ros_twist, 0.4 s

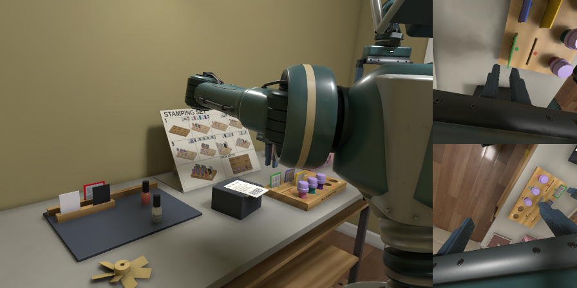R 411 -69 379, 0 0 -100, 0 100 0, 110. L 503 202 115, 1 -1 -100, -64 -77 -1, 18. Base. Camera -482 317 414, 97 8 -24, 9 -99 5

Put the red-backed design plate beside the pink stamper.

right_twist: {linear: {x: 0.000, y: 0.000, z: 0.000}, angular: {x: 0.00, y: 0.00, z: 0.00}}
right_gripper: {position: 0.110}
left_twist: {linear: {x: -0.112, y: 0.276, z: 0.017}, angular: {x: 0.00, y: 0.00, z: -0.01}}
left_gripper: {position: 0.018}
cmd_vel: {linear: {x: 0.000, y: 0.000}, angular: {z: 0.000}}
